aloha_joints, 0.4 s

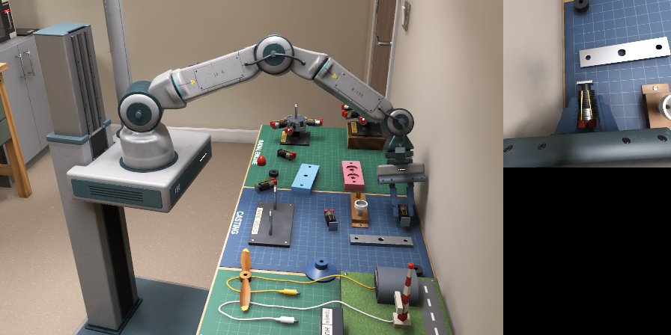R joints -17 64 -22 61 -12 50 -82, 765 -25 840, 18 -46 -87, -98 -16 -12, 25. Torso joints 502. Base. Camera 692 -1147 1530, -24 85 -47, 96 27 -1
[-0.301, 1.124, -0.388, 1.057, -0.202, 0.878, -1.432, 0.23, 0.502, 0.000, 0.000, 0.000]

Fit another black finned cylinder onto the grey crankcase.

[-0.321, 0.988, -0.413, 1.064, -0.186, 0.991, -1.508, 0.00, 0.502, 0.000, 0.000, 0.000]
